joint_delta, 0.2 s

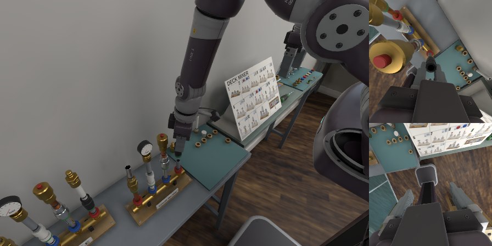R joints -13 -1 24 122 0 35 13, 327 -124 383, 0 0 -100, 0 -100 0, 94. L joints 12 53 1 112 -22 8 49, 449 288 202, 10 8 -99, 64 -77 0, 24. Torso joints 942. Base. Camera 124 585 677, 54 -53 -65, -69 -72 1

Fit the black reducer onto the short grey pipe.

R500499500501499500501500 L503502503496490501511476 B500500500
